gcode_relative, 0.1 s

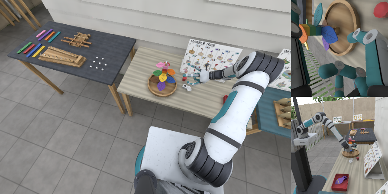R 666 -5 881, 17 79 -60, -69 -34 -64, 94, tips 0 -107 139, 35 -12 147, -12 -17 93, -22 30 147, -97 -32 140. Camera 7 201 1649, 47 11 -88, 23 -97 0

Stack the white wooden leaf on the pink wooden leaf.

G91 G1 X0.5 Y-10.8 Z-19.2 A-0.3 B-0.1 C-0.4 S93.6
